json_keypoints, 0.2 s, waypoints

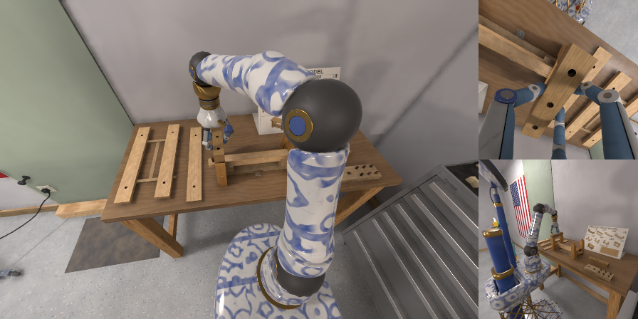R 473 160 198, 0 -1 -100, 1 100 -1, 44, tips 0 -30 146, 25 16 146, -24 17 146. Base. Camera 16 140 643, 63 -9 -77, -14 -99 0
{"arm": {"points": [472.9, 160.7, 318.0, 472.4, 128.0, 198.3, 473.1, 191.5, 197.8], "thumb": [0.0, -30.0, 146.4], "index": [25.2, 16.2, 145.9], "middle": [-24.2, 16.5, 145.7]}, "base": [0.0, 0.0, 0.000]}

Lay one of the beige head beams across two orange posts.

{"arm": {"points": [473.2, 160.9, 308.7, 472.8, 135.6, 188.9, 473.3, 184.2, 188.5], "thumb": [0.0, -12.3, 139.3], "index": [23.5, 4.7, 143.3], "middle": [-22.3, 5.6, 143.1]}, "base": [-0.1, -0.3, 0.000]}
